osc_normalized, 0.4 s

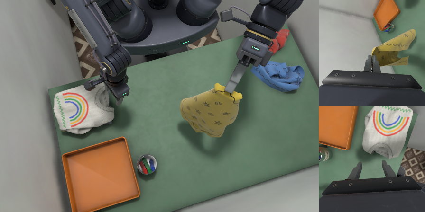R 359 -288 161, 9 -25 -97, -94 -34 0, 60. L 519 25 434, 59 -56 -58, -42 40 -81, 2. Base. Camera 653 -196 984, -24 7 -97, 29 96 0

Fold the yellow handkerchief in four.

[0.000, 0.000, 0.000, 0.000, 0.000, 0.000, -0.09, 0.004, -0.038, 0.014, -0.003, -0.004, -0.018, 0.95, 0.000, 0.000, 0.000]
